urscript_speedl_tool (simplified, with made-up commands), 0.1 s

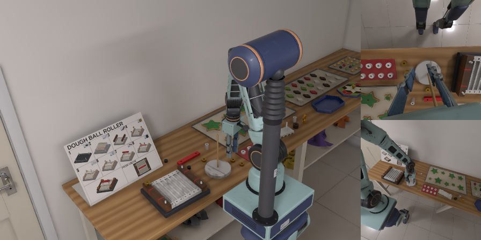R 179 1072 1448, -1 100 1, -61 0 -79, 40. Base. Camera 1210, -3 52 85, 100 6 0

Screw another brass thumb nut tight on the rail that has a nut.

speedl(in_tool([0.036, -0.165, 0.103, 0.03, 0.00, -1.01]), a=5)
rq_move(182)
set_base([0.000, 0.000, 0.00])
